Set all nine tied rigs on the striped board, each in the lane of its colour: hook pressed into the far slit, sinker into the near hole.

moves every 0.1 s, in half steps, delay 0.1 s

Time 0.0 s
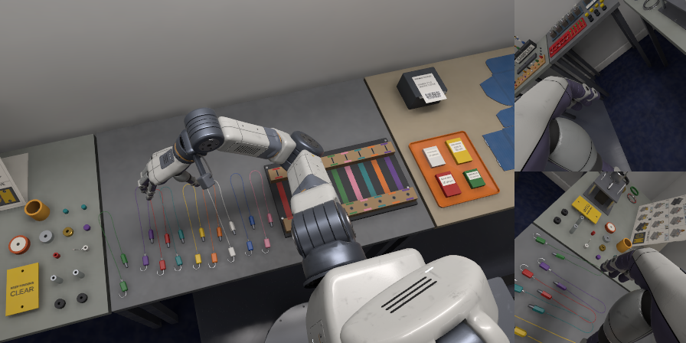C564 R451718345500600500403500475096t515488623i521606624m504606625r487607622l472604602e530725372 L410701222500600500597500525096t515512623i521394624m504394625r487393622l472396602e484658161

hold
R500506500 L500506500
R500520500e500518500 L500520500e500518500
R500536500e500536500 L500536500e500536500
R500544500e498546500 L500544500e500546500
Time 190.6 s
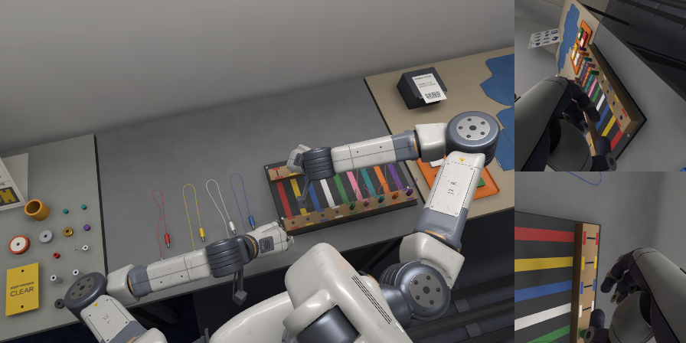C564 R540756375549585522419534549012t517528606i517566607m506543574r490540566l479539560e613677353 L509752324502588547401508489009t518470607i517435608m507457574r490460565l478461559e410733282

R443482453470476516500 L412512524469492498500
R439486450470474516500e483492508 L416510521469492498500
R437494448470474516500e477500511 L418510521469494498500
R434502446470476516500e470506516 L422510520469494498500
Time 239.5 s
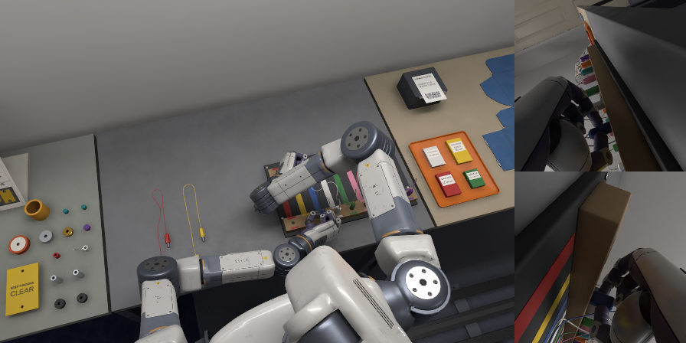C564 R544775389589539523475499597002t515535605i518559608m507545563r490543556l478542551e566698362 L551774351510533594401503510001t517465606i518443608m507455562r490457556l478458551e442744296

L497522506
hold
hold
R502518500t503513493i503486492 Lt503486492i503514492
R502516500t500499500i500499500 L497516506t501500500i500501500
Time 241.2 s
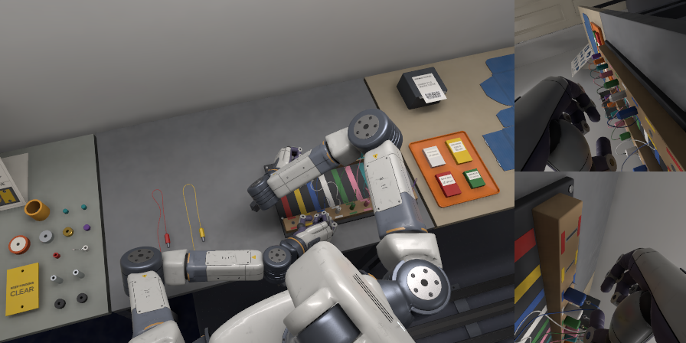C564 R538765387585546527466509594012t517528606i517567608m506543574r490541565l479539559e568689364 L542762344509543590400504508010t517471607i517435608m506457574r490460565l478460559e434737299

R467472492472476516500 L399472467470494500500l501501501e407438482
R459474491470474516500r500500501 L397474467469494498500e404432472
R452474490470474516500 L395474468469494498500
R448474491470474516500 L397474467470494500500
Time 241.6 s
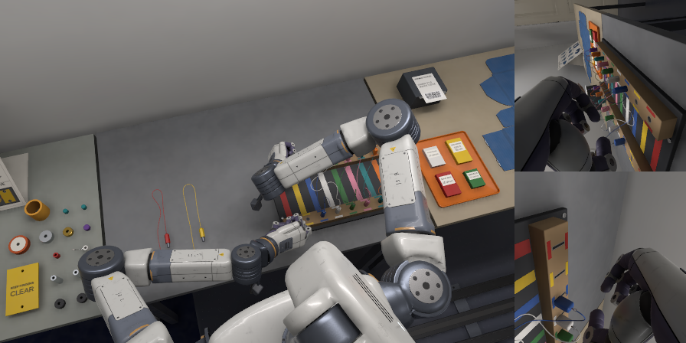C564 R531760386574560530449522583012t518528606i517567608m506543574r490540566l479539559e576680364 L522757336506561579400506503010t517471607i517435608m506457574r490460566l479461560e416725295

R444474489472476516500 L399474467470494500500
R442474490472476516500 L401476471467494498500
R438472488470474516500e510478497 L400482475467494498500
R436470488470474516500 L401488483468494500500
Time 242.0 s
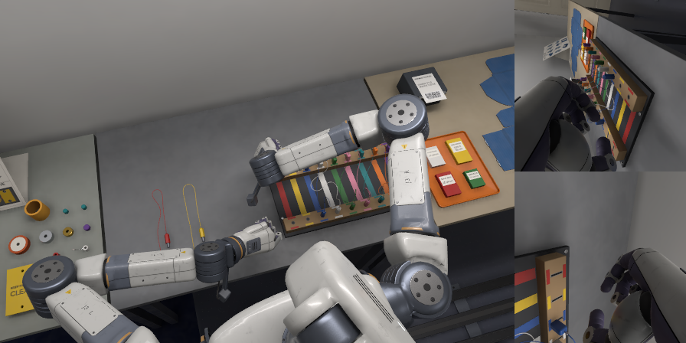C564 R519755384562573528433531567012t518528606i517567608m506543574r490540566l479539559e580676363 L502753329504576565400507498010t517471607i517435608m506457574r490460566l479461560e398708285

R432468489470474516500 L404496489468494500500
R430470487472476516500 L407500498470494500500e465392448
R433476483472476516500e490498501 L412506506469494498500e481394460
R436484474474476516500 L415508511469494498500e493402475
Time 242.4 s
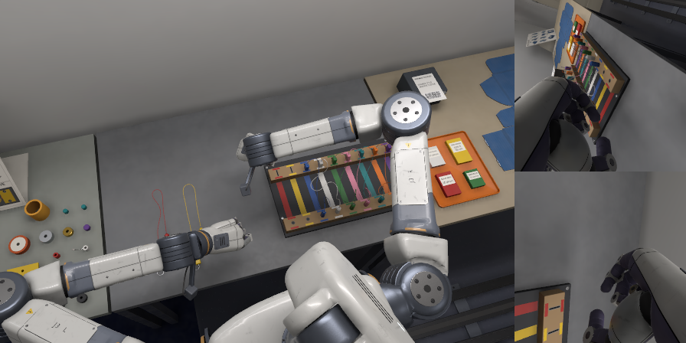C564 R504749380549584522419535547012t518528606i517567608m506543574r490540566l479539559e580673363 L483752326502588548400506493010t517471607i517435608m506457574r490460566l479461560e387688273

R443494463474476516500 L419510513472494500500e495438474
R447502453474478514500 L423508512472494500500e492482469
R450512440472478514500 L424510508470496500500
R450522428472476516500 L424510506469496498500
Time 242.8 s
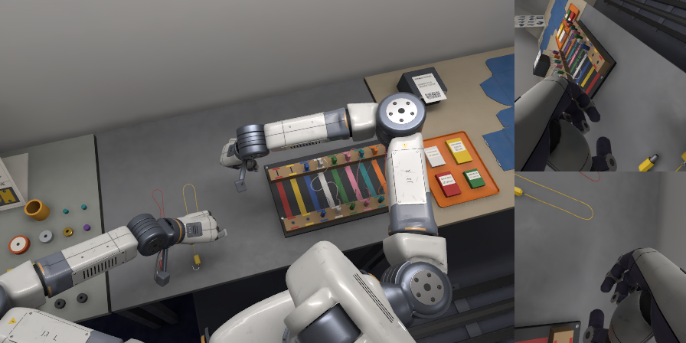C564 R492748372537592513409533526012t518528606i517567608m506543574r490540566l479539559e577674363 L467754328501596529401505488010t517471607i517435608m506457574r490460566l479461560e385675266

R449526420470474516500 L428510507469496498500
R450528416470474516500 L432510507469494498500
R449528416470474516500 L437508508468494500500
R448532414470476516500e471550498 L437508508468494500500e504500512
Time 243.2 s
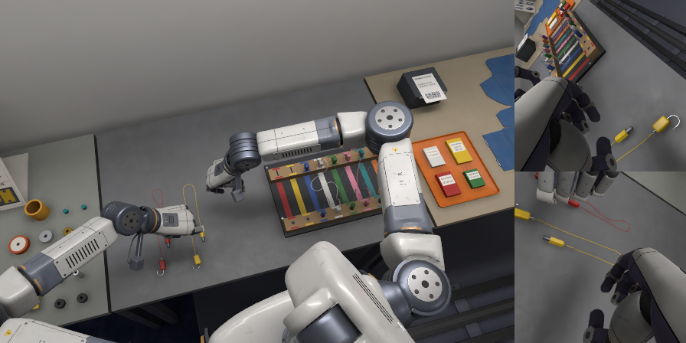C564 R482754355526597499404526503012t518528606i517567608m506543574r490540566l479539559e573683364 L452757328502600509401503483010t517471607i517435608m506457574r490460566l479461560e384679262

R448532412472476516500e465552497 L441510508470496500500e505498522
R448532412472476516500e465560493 L441510508470496500500
R449538416472474516500e464568489 L444510507470494500500
R454544427472476516500 L449508509472494500500
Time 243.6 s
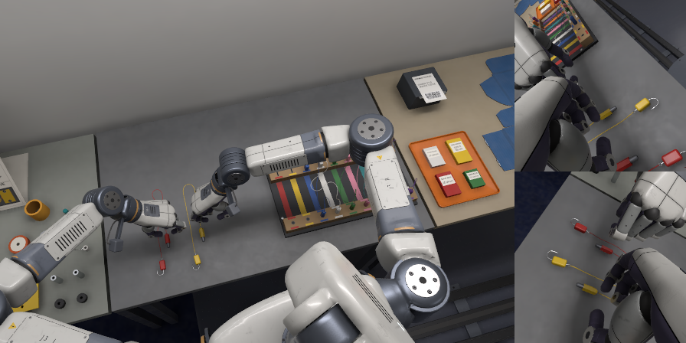C564 R471760337517597483403514482012t518528606i517567608m506543574r490540566l479539559e567694363 L440758329502599487402500480010t517471607i517435608m506457574r490460566l479461560e384679265

R462550441476480513500 L454508506476496499500
R474550455479484511500 L460506505480498499500
R482542470487488508500 L468504504486498500500
R489532481493494505500 L478504503492498501500
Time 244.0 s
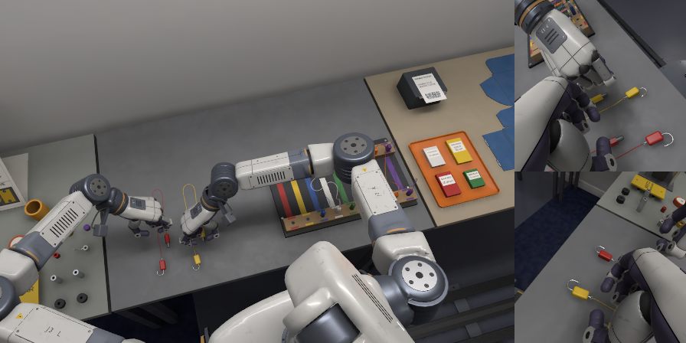C564 R464769326512594470405502468012t518528606i517567608m506543574r490540566l479539559e560708359 L431759330504596472403497477010t517471607i517435608m506457574r490460566l479461560e386680269

R495520491 L488502502
hold
hold
hold
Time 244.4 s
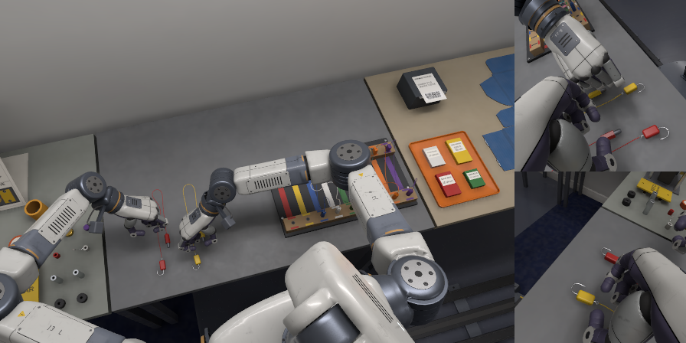C564 R462773324511594468406500466012t518528606i517567608m506543574r490540566l479539559e559713357 L429760330504595470403496477010t517471607i517435608m506457574r490460566l479461560e386681270

hold
R500502500
R497508494
R493518491
R488530485
R483540482
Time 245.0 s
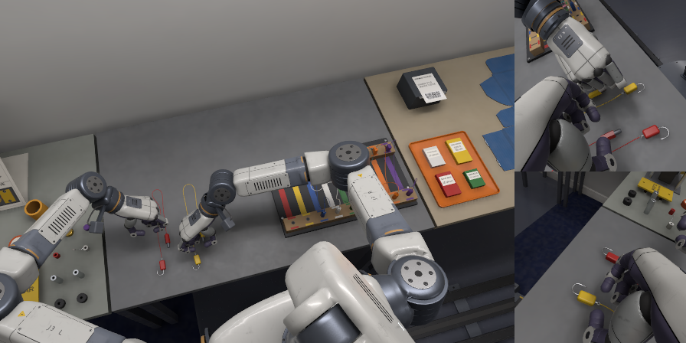C564 R462774323511594468406500466012t518528606i517567608m506543574r490540566l479539559e558714357 L429760330504595470403496477010t517471607i517435608m506457574r490460566l479461560e386681270

R483548480e478522485
R486546484e480520487
R493538491
R497528496
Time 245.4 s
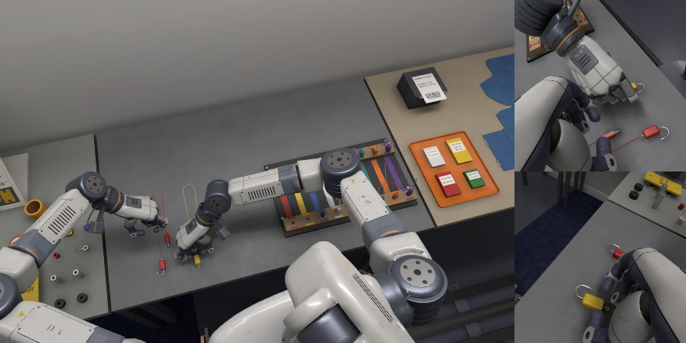C564 R459783319512594468406500466012t518528606i517567608m506543574r490540566l479539559e554718354 L429760330504595470403496477010t517471607i517435608m506457574r490460566l479461560e386681270

R500516500
R500510500
hold
R500502500
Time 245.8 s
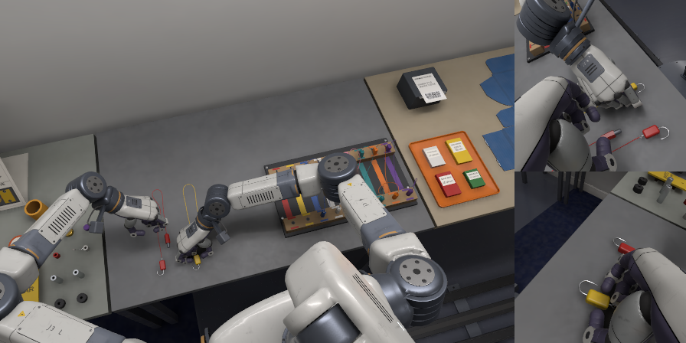C564 R458787319511594468406500466012t518528606i517567608m506543574r490540566l479539559e553721353 L429760330504595470403496477010t517471607i517435608m506457574r490460566l479461560e386681270

hold
hold
Rt500505500i501495500
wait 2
Ri500495500
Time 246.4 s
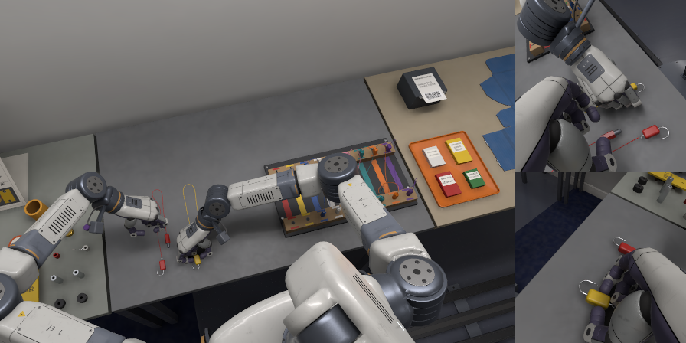C564 R458787319511594468406500466006t518532606i518562607m506543574r490540566l479539559e553721353 L429760330504595470403496477010t517471607i517435608m506457574r490460566l479461560e386681270

hold
Rt500497500i499500500
Rt500500499i500499499m500500499r500500499
Rt500504498i501497498m500500497r500500497l500500498
Ri501495498l501500497
Rm500500497r500500497
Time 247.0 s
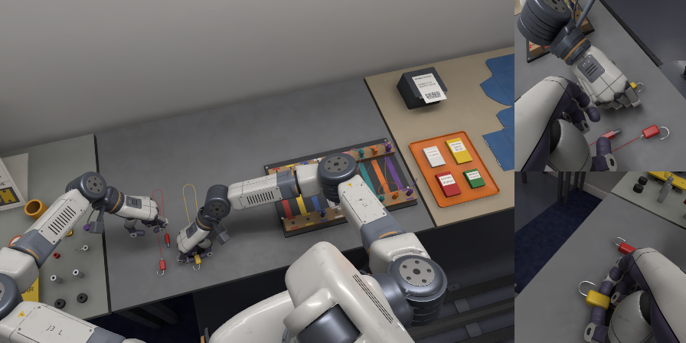C564 R458787319511594468406500466005t518532605i518560607m506543573r490540565l479539559e553721353 L429760330504595470403496477010t517471607i517435608m506457574r490460566l479461560e386681270

Rt500504499i500495498m500500497r500500497l501501497
Rt500502500i500497499m500500497
Rt500501500i500497500m500500497r499500497l500500498
Rr499501498l500501499
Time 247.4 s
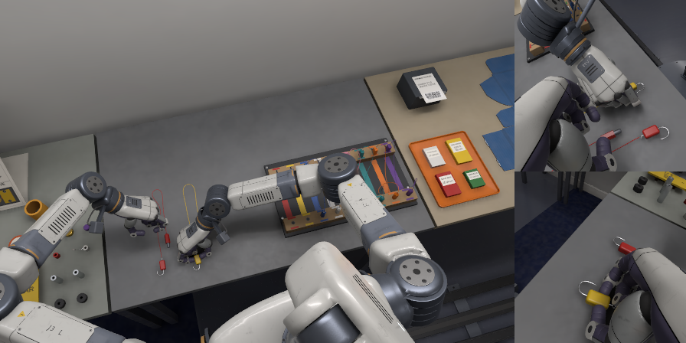C564 R458787319511594468406500466004t518533606i518560607m506543569r491540561l479540555e553721353 L429760330504595470403496477010t517471607i517435608m506457574r490460566l479461560e386681270

R500500500m500501498
R500498500t500502499i501496498r500501499l500501499
R500488502m500501498r500501498
R502474502t500501499i501497498m500500499
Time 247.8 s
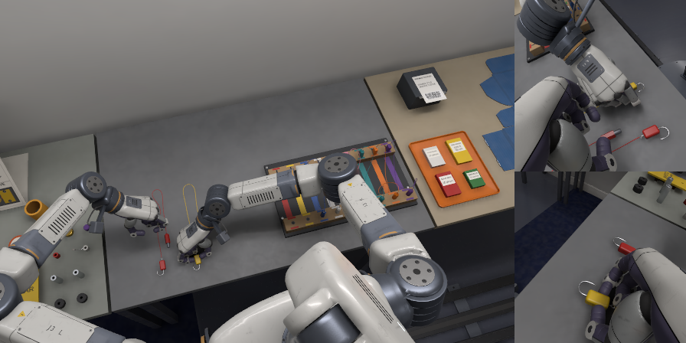C564 R458787319511594468406500466004t518533606i518560608m506544566r490541559l479541554e553721353 L429760330504595470403496477010t517471607i517435608m506457574r490460566l479461560e386681270

R505456505502502500500r500501500
R510440511504504497500m500500501r500500501
R517430522509508495500i500497499l500500501e518436528 L502502502
R529428535515512492500e527420533 L508504503500502500500
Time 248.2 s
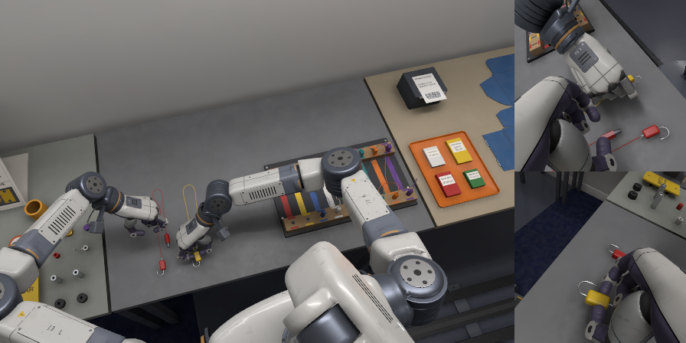C564 R459779320511594469405501468004t518533606i519560608m506544565r490542559l479541553e555716356 L429760330504595470403496477010t517471607i517435608m506457574r490460566l479461560e386681270

R541434549519518489500 L517506508500504500500
R549444564522524487500t500502499i501495498r500500499l500500499 L530510514500506500500
R554454574524526487500t500503499m500500499r500501498 L539512521500508500500e517502540
R557460577526526486500i501494497m500500498l500501498 L545516522500508500500
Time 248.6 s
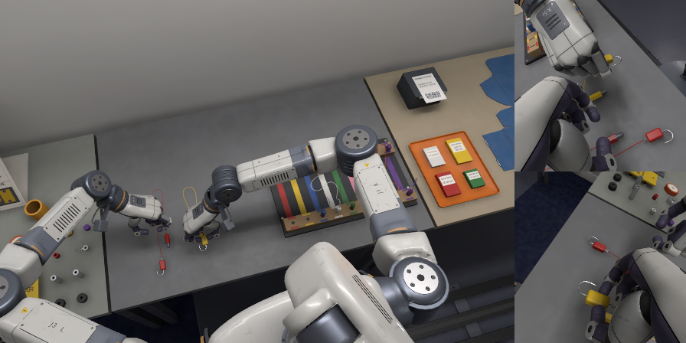C564 R467766330515597480403511480004t518533606i518560608m506545566r490542559l478541554e562700362 L432761332503595470402496479010t517471607i517435608m506457574r490460566l479461560e387682273

R559462579526524484500t500504498r500501498 L550518524500510500500
R557460581528526484500m500500498 L552520523500510500500
R557462581528526486500 L550520526500510500500
R557464579526524486500l501500499e536446499 L545522522500510500500e528512545
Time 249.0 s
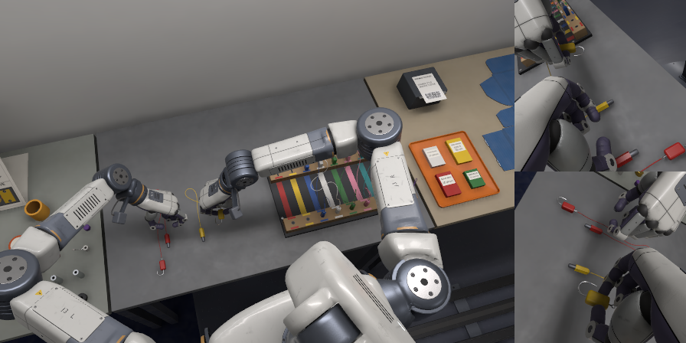C564 R479758346522597495402522501004t518533606i518559608m506545564r490543557l478542552e571687364 L442764336501595469401496486010t517471607i517435608m506457574r490460566l479461560e392683283

R559462581526524484500e532446498 L541524521500510500500e528510543
R557460581528526484500t500501499i500497498e530448496 L537528517500510500500
R554464576526524486500m500500502r500500501l500499501e524458495 L530530514500508500500
R547470566523522489500i501497498r500499501l500499502 L524528511502508500500
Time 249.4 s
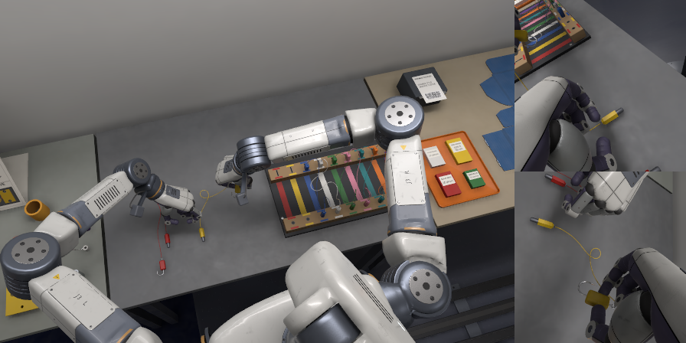C564 R491750363532595508407529523004t518533606i518560608m506545563r490543556l479542551e578677363 L450769340499595469400496493010t517471607i517435608m506457574r490460566l479461560e398686291

R537476554519518489500m500500502r500499502 L517522508502506500500
R525482537513512492500m500500502 L511514505500504500500
R513490522507506495500i500497499l501500501 L506508503500504500500
R507496509
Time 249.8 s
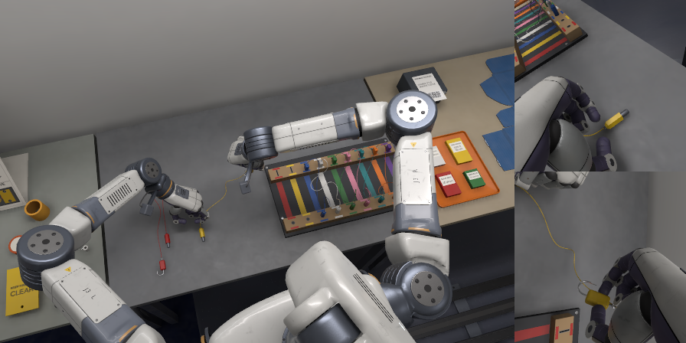C564 R499745375539591516413531538004t518533606i519560607m506545566r490542558l478541553e582672363 L454774342497595469400496497010t517471607i517435608m506457574r490460566l479461560e401689295

hold
hold
hold
L500500500
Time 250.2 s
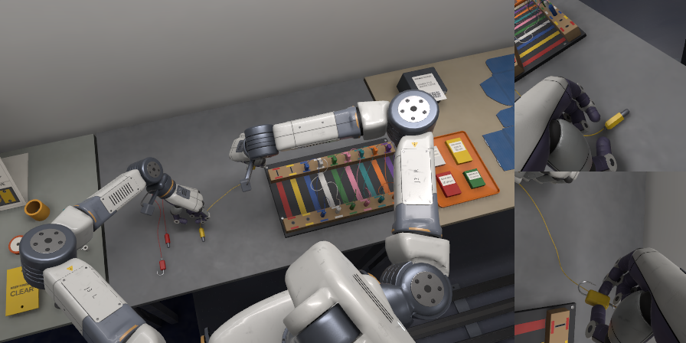C564 R500744376540590516414531540004t518533606i518560608m506544566r490542559l479541553e582671362 L454774342497595469400496498010t517471607i517435608m506457574r490460566l479461560e401690296

hold
hold
L502504498500496500500
L505508495500490500500
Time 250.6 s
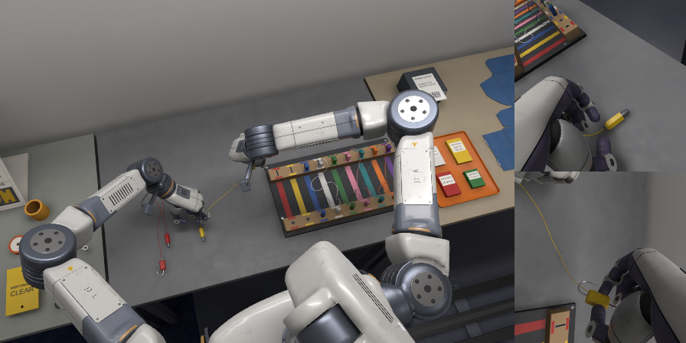C564 R500744376540590516414531540004t518533606i518560608m506544566r490542559l479541553e582671362 L454774342497595469400496498010t517471607i517435608m506457574r490460566l479461560e401690296

L511516490500484500500
L515522490500478500500
L519528487500476500500
L519532487500474500500
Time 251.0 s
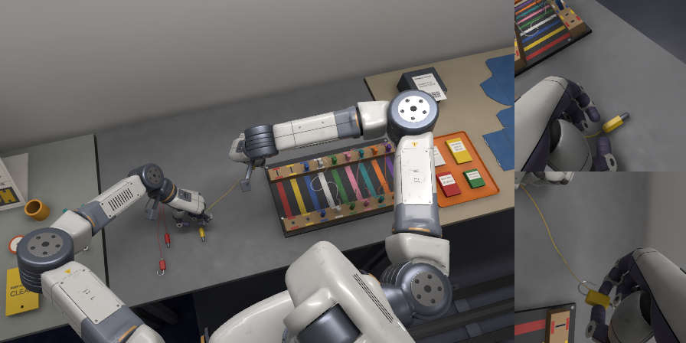C564 R500744376540590516414531539004t518533606i518560608m506544566r490542559l479541553e582671362 L456777341500595469401496488010t517471607i517435608m506457574r490460566l479461560e400691294

L515534488500478500500e495510493
L511532492500484500500
L506526497500490500500
L504522497
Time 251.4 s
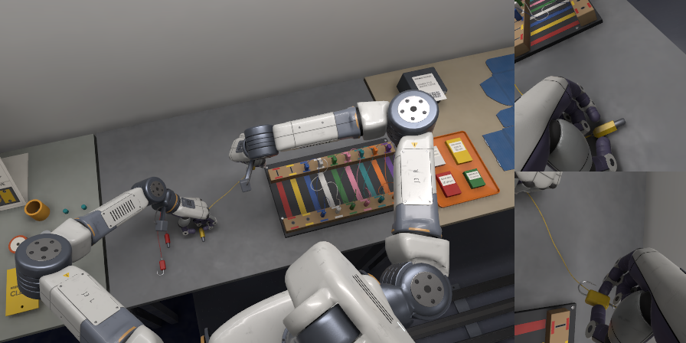C564 R500745376540590516414531539004t518533606i518560608m506544566r490542559l479541553e582671362 L459784339505595469404496473010t517471607i517435608m506457574r490460566l479461560e399693292

L500516500
L500512500
hold
hold
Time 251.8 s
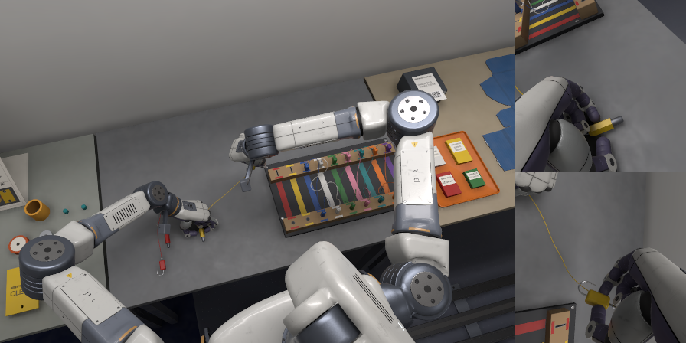C564 R500744376540590516414531539004t518533606i518560608m506544566r490542559l479541553e582671362 L460787339505595469404496471010t517471607i518435607m506457574r490460566l479461560e399695292

hold
Lt500495500i500504501
hold
Li500505501
Li501505500
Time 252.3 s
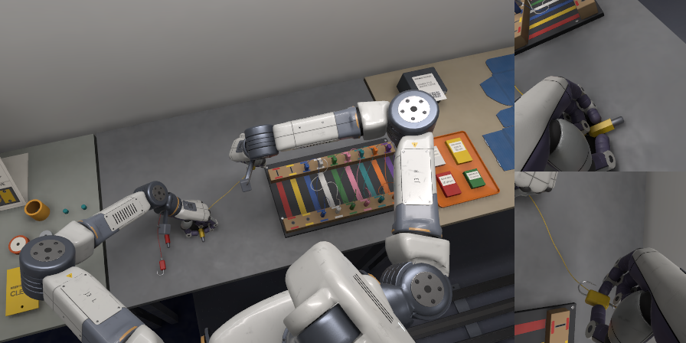C564 R500744376540590516414531540004t518533606i518560608m506544566r490542559l479541553e582671362 L460787339505595469404496471004t517467607i518438608m506457574r490460566l479461560e399695292

Lt500499500i501505500
Lt500502499i500501499
Lt500499498i500502498m500500498r500499499l500500499
Lt501496497i501504497m500500497r500500497l500500497
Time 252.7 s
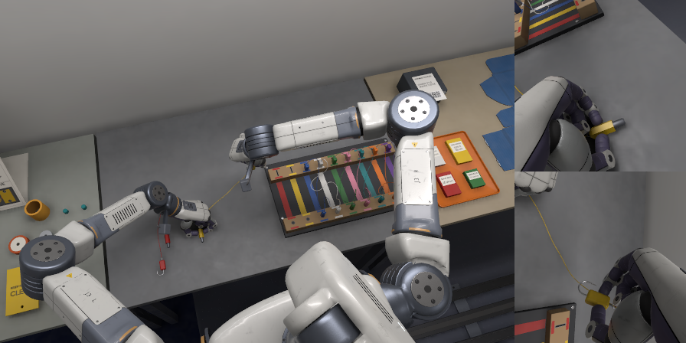C564 R500744376540590516414531539004t518533606i518560608m506544566r490542559l479541553e582671362 L460787339505595469404496471004t517468606i518441608m506456574r490460566l479461560e399695292

Rt500500501i501496498r500500501 Lt501495497m500500497l501500497
Lt500496499i500503500m500500497r500500497
Lt500499500i500502500m500500497r500500497l501499498
Rt500502499 Lm500500497l500500498
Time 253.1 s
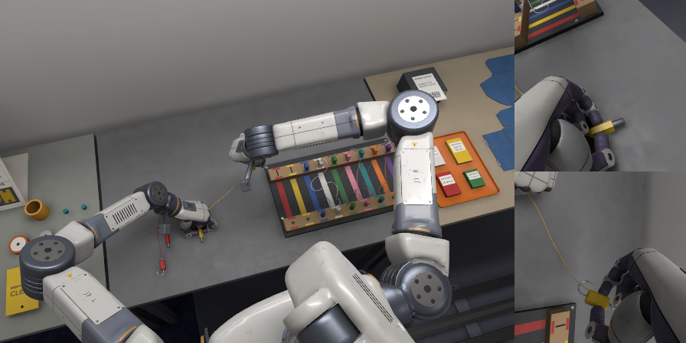C564 R500744376540590516414531539005t518532607i518560608m506545566r490542559l479541553e582671362 L460787339505595469404496471002t518466606i519442607m506456570r490460562l479461556e399696292

L500500500m500500497r500499498l500499498
L500498500
L500488500l500499499
L500474498r500499499
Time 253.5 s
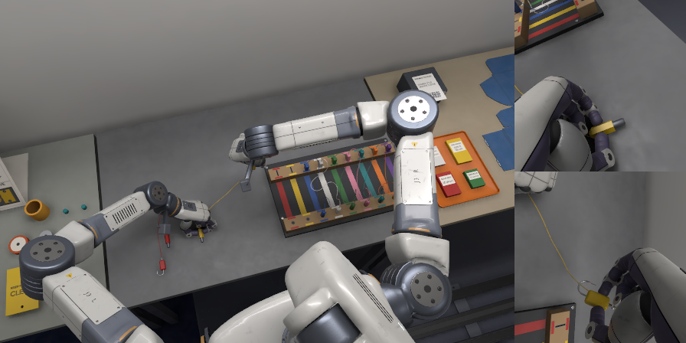C564 R500745376540590516414531539005t518532607i518560607m506545566r490542560l479541554e582671362 L460787339505595469404496471002t518466606i519442608m506456567r490459560l479460554e399695292

R500500502502502500500 L504454497502500500500
R503500506504504497500 L507438493506502499500e484456484
R510500513509506495500 L519424487514502500500e481444480
R515502520513510492500e498496500 L534420479522504501500e480436474
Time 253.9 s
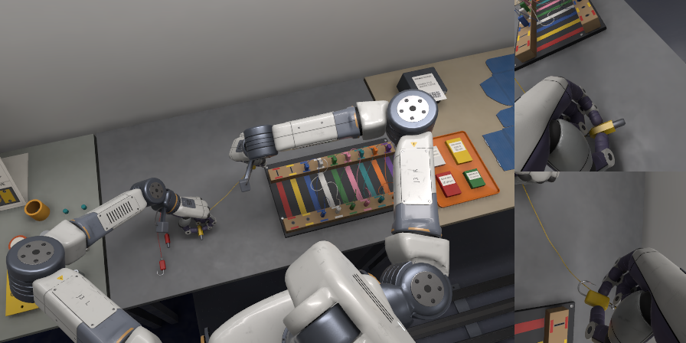C564 R501744377542589517415532541005t518532607i518560607m506545566r490542560l479541554e582671362 L461777338505596472404497472002t518466606i519442608m506456567r490459559l479459554e397690290

R522502525519514491500e490492499 L555424471529506502500
R524500531523518489500 L570432464534508501500
R527502533522520487500 L580442463537508503500e501438494
R527502535522520487500t500502498i500498499 L580448463537508503500e508448503
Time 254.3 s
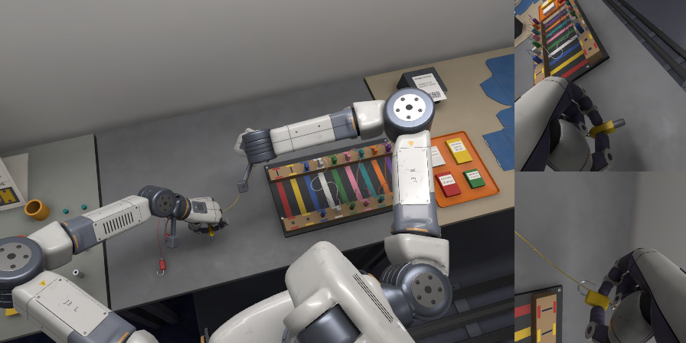C564 R505745382550584524422531554005t518532607i518560607m506545566r490542560l479541554e580669362 L472763333503600493403501476002t518466606i519442608m506456567r490459559l479459554e394677286

R524504531522518487500 L578452465534508501500e516450512
R523504523521516489500 L570456466532508500500e516470512
R524508515519516489500 L566462469528508500500e503512508
R525510509519516489500 L567464473531506502500e493564505
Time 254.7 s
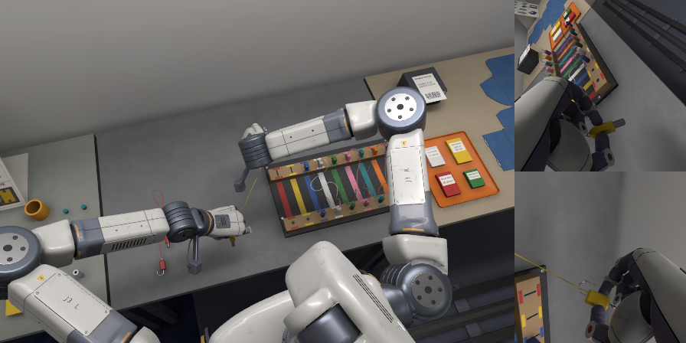C564 R511745388559575528432528568004t518533606i518560608m506545566r490542560l479541554e576669363 L487753327501599516402504482002t518466606i519442608m506456567r490459559l479459554e396667287

R531516502520518487500 L570466481534506501500e500582516
R536520495522518487500 L574472494540506501500e521582536
R539524491524520487500 L580482510543508502500
R541526489524520485500 L580494528543508502500t500497499i500504499
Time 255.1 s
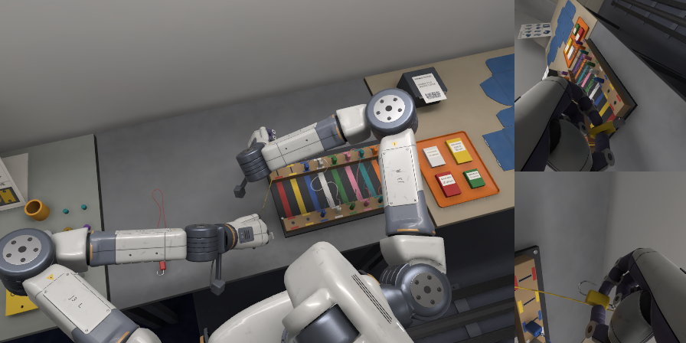C564 R518748388569566531443522579004t518533606i518560608m506545566r490542560l479541554e572670363 L502747324501592540401507488002t518466606i519442608m506456567r490459559l479459554e397680291

R539526489522520485500 L578504540540508501500t500498499i500503499
R537524491522520487500 L573512549540508501500t500497499i500504499
R533526494524520487500 L571516551541508503500t501496498i501504498m500499499r499499499l500500499
R528528496524520487500 L571518549541508503500i501505498m500499498r499499498e566562540
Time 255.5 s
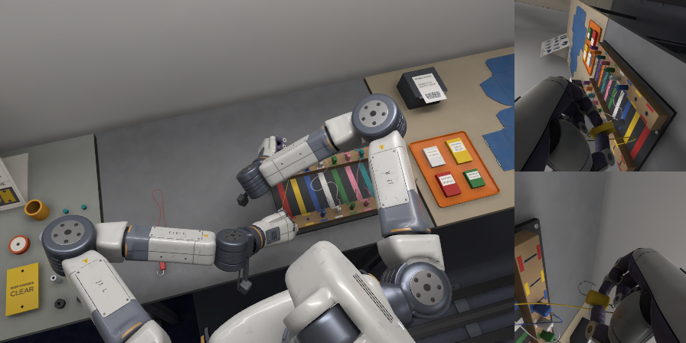C564 R526752386579554530457513589004t518533606i518560608m506545566r490542560l479541554e567675363 L517747333503577563400508496002t518466606i518442608m506456566r490459559l479459554e409695303

R522530499522520487500 L569520547543510502500t501495498i501505497m500499498l500499498
R520534501520518487500e461536497 L562522544543510502500t500494498m500500498r500499498
R517536504517514490500 L558526539541508505500i501506497m500500498
R513538504511508492500 L548528530539508503500t500493497
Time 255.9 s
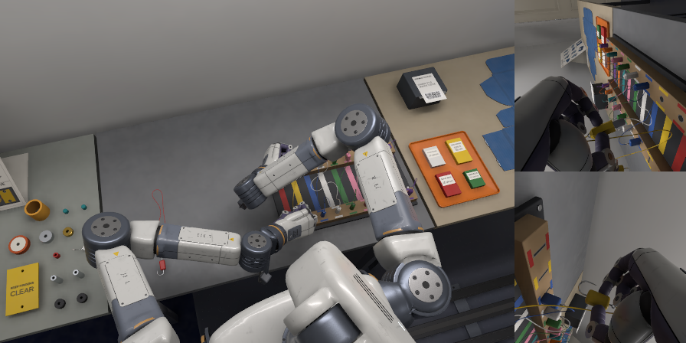C564 R531758386587542527470502595004t518533606i518560608m506545566r490542560l479541554e559682363 L531750343506557582400506503002t518466606i518443608m506455564r490457557l478458552e421708309

R508540503506504497500 L539528523535508503500l500500499
R506534501502502498500 L528524516527506503500
R502526500 L522516511520504501500t501496498i501504498
R500516500500500500500 L511510507512502500500t501497499i501503499m500500501l501500501
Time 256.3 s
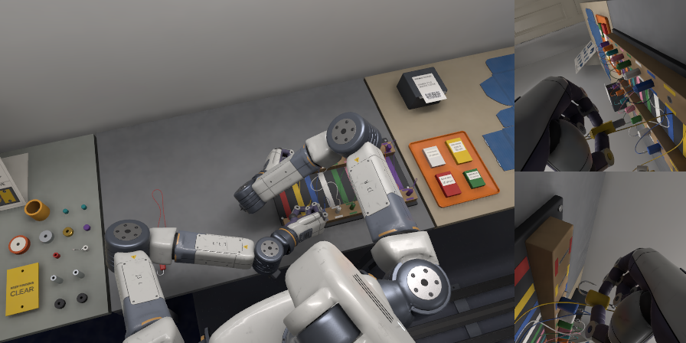C564 R533765387589539525473499596004t518533606i518560608m506545566r490542560l479541554e556689362 L539754348509538592400503509002t518466606i518443608m506455563r490457556l478458551e429719309

R500508500 Lm500500502r500501501l501501502
R500502500 Li500503499m500500503r500501502
Lr500501502l500501502
hold
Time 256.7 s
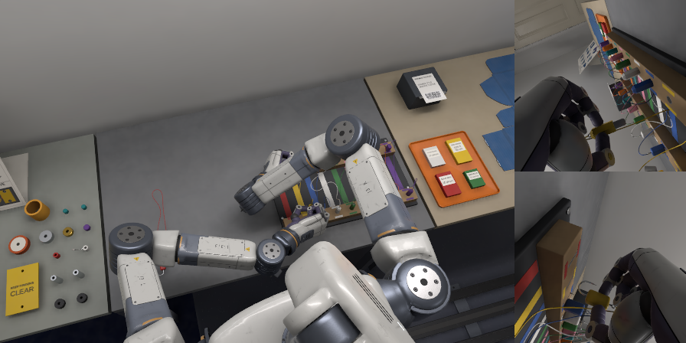C564 R533767387589539526473499596004t518533606i518560608m506545566r490542560l479541554e556691362 L540755349509534593400502509002t518466607i518442608m506455565r490458558l478459553e430722308

hold
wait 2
R500502500 L502506500
R500504500 L502516502
R500506498 L502530502500502500500e505512495
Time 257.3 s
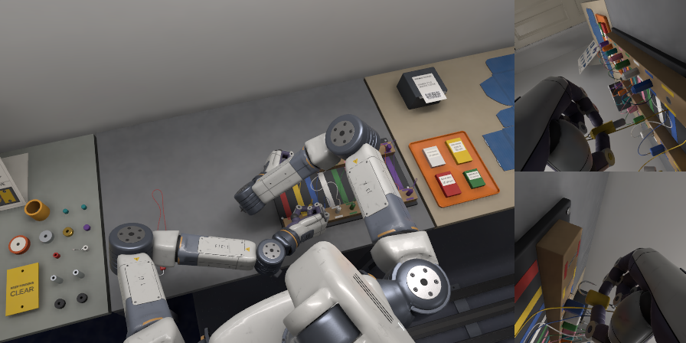C564 R533767387589539526473499596004t518533606i518560608m506545566r490542560l479541554e556691362 L540756349509534593400502509002t518466607i518442608m506455566r490458559l478460553e430722308

R500508498498502500500 L502540500
R500508498 L502544500
R500508500 L504546499500500502500
R500508500 L502540500
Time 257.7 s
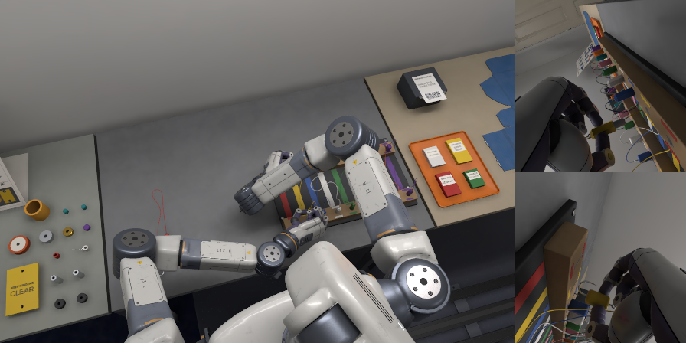C564 R533769386589539524474500596004t518533606i518560608m506545566r490542560l479541554e556692362 L540764349510534593401502510002t518466607i518442608m506455566r490458559l478460553e431726306

R500508500 L502532500
R500508500 L500524500
R500506500 L500518500
R500504500 L500512500
